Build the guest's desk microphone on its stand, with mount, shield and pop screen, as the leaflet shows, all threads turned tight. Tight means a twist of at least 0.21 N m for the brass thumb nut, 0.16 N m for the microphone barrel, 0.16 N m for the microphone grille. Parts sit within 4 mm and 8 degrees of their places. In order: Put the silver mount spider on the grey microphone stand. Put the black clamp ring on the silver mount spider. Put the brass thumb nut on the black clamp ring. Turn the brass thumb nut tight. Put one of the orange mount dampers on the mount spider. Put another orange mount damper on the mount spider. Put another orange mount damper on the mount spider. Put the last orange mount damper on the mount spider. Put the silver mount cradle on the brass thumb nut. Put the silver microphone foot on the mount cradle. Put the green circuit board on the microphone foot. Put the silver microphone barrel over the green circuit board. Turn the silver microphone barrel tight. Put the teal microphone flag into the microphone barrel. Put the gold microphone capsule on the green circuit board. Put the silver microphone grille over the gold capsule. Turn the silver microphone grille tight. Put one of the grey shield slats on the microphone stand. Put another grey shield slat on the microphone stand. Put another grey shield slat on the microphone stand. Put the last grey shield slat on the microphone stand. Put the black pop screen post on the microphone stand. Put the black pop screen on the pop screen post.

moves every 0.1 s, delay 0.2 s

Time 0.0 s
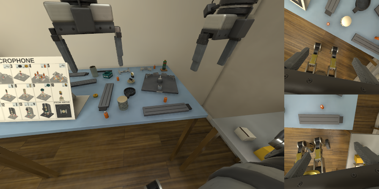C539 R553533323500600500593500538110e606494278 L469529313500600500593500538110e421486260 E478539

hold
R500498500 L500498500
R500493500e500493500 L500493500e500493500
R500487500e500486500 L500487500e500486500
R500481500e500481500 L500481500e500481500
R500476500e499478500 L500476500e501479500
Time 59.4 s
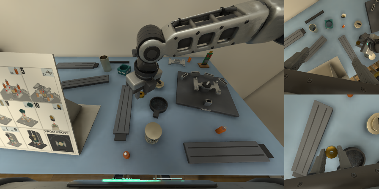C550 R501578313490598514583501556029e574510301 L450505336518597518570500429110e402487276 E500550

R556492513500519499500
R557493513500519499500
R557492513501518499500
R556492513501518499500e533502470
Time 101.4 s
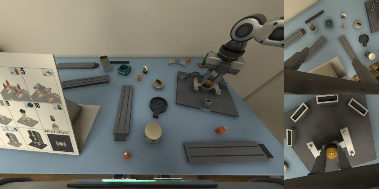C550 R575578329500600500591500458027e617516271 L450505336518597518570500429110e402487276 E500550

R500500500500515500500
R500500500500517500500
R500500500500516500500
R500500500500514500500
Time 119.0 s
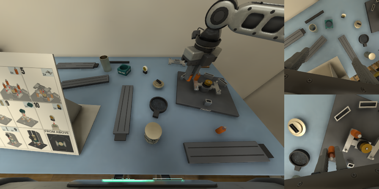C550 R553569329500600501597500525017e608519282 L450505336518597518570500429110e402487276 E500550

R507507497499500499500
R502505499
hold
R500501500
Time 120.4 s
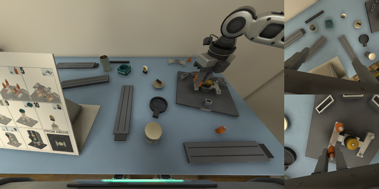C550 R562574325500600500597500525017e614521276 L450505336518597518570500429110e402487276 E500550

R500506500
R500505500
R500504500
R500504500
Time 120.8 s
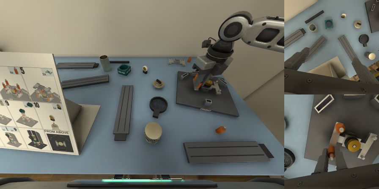C550 R562576325500600500597500525017e614522276 L450505336518597518570500429110e402487276 E500550

R500504500
hold
R500502500
hold
hold
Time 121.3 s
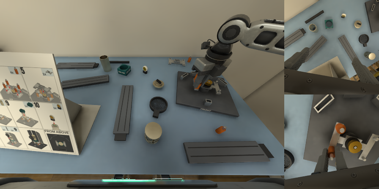C550 R562577325500600500597500525017e614522276 L450505336518597518570500429110e402487276 E500550

R500500500
hold
hold
hold
R500500500500500500515
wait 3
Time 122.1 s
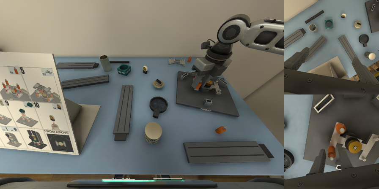C550 R562577325500600500597500525032e614522276 L450505336518597518570500429110e402487276 E500550

R500499500
R500495500
R500489501
R501480505501501500500
R503474513504504498500
R506471527507508496500
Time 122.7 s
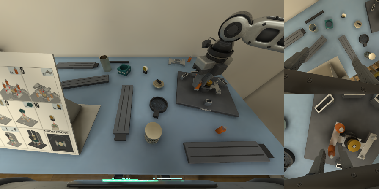C550 R562575325500600500597500525032e614522276 L450505336518597518570500429110e402487276 E500550

R510473539510512495510
R512477548513515495500e486487513
R513485552515516495500e484490515
R513497555516516495500e484498516
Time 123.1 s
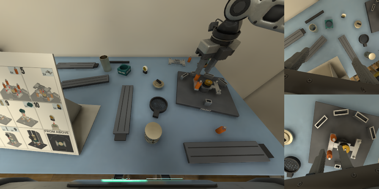C550 R565563336505599509599493513032e611517279 L450505336518597518570500429110e402487276 E500550

R514508556516516496500e484503516
R514515556517516497500
R514519556518516498500
R513521556519515498500
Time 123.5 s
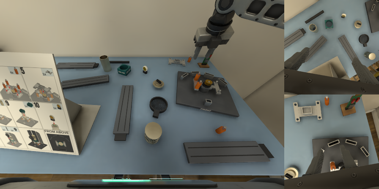C550 R570561360516595528598487487042e604515286 L450505336518597519570500429110e402487276 E500550

R513523554519514499500
R512524550518512500500e477517518
R511522543516510500500e477516516
R507516532512507500500
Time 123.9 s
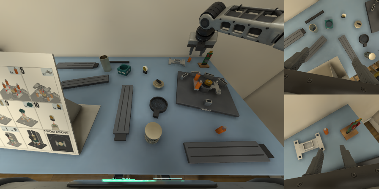C550 R576569384527584547592492461042e595522294 L450504336518597519570500429110e402487276 E500550

R504510519508504500500
R502504508504502500500
hold
hold
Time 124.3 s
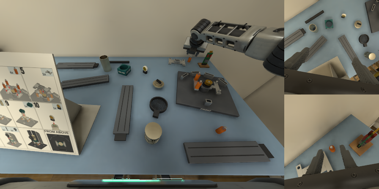C550 R580576398533575557587499450042e586527299 L450505336518597518570500429110e402487276 E500550

R500505502
R502510504
R503516507
R504520508501500500500
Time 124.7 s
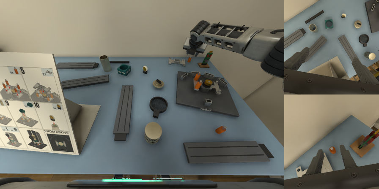C550 R580577399534575558586500450042e586528300 L450505336518597518570500429110e402487276 E500550

R503519507
R503515505
R502510503
R501506502
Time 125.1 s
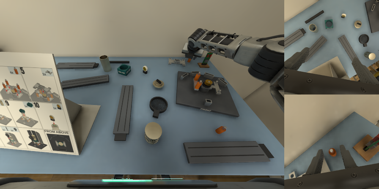C550 R581585402534574558586500450042e582533301 L450505336518597518570500429110e402487276 E500550

R501503501
hold
hold
R500500500500500500471
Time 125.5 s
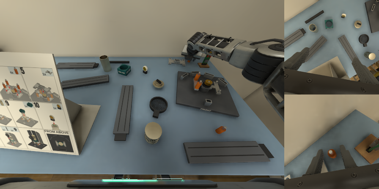C550 R582588403534574558586500450042e580535302 L450505336518597518570500429110e402487276 E500550

hold
hold
hold
hold
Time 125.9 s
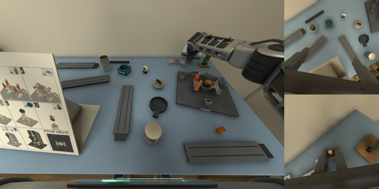C550 R582588403534574558586500450017e580535302 L450505336518597518570500429110e402487276 E500550

R499500500500500500495
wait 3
R500496500
R501491499
R501485496500501500500
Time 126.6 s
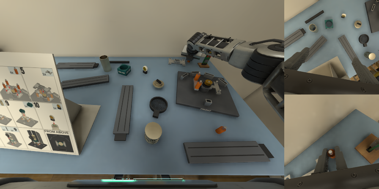C550 R582588403534574558586500450017e580535302 L450505336518597518570500429110e402487276 E500550

R501481491
R502481480500502500500e524482489 Le500500500
R505484466499504500500
R506487455499505501500
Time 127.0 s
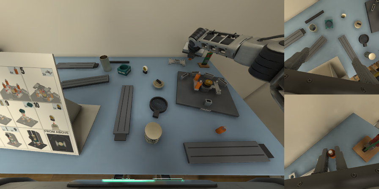C550 R582582401534574558586500449017e584532300 L450505336518597518570500429110e402487276 E500550

R506489449499506501500
R506490447499507500500e534489472
R506491447499507500500e529489473
R506491447499506500500
